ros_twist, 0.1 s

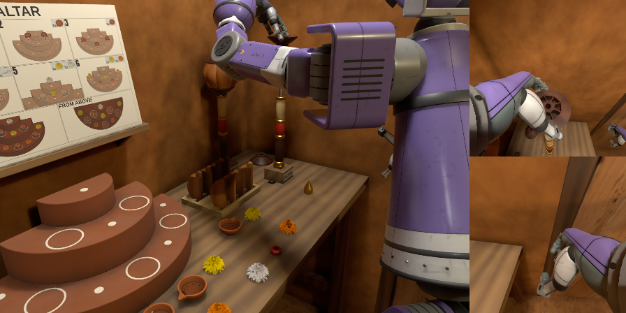R 435 -183 69, 34 22 -91, 54 -84 0, 30, tips 16 16 107, 16 78 108, 6 43 74, -10 40 66. L 608 154 505, -19 -49 -85, -93 37 -1, 89, tips 15 5 124, 24 -101 124, 6 -97 126, -10 -43 56. Base. Camera -549 451 562, 92 -11 -37, -12 -99 -2

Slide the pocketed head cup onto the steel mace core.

right_twist: {linear: {x: 0.000, y: 0.000, z: 0.000}, angular: {x: 0.00, y: 0.00, z: 0.00}}
right_gripper: {position: 0.030}
right_thumb: {thumb_x: 0.000, thumb_y: 0.000, thumb_z: 0.000}
right_index: {index_x: 0.000, index_y: 0.000, index_z: 0.000}
right_middle: {middle_x: 0.000, middle_y: 0.000, middle_z: 0.000}
right_ring: {ring_x: 0.000, ring_y: 0.000, ring_z: 0.000}
left_twist: {linear: {x: 0.001, y: 0.001, z: -0.027}, angular: {x: 0.00, y: 0.00, z: 0.00}}
left_gripper: {position: 0.074}
left_thumb: {thumb_x: 0.000, thumb_y: 0.000, thumb_z: 0.000}
left_index: {index_x: 0.000, index_y: 0.000, index_z: 0.000}
left_middle: {middle_x: 0.000, middle_y: 0.000, middle_z: 0.000}
left_ring: {ring_x: 0.000, ring_y: 0.000, ring_z: 0.000}
cmd_vel: {linear: {x: 0.000, y: 0.000}, angular: {z: 0.00}}
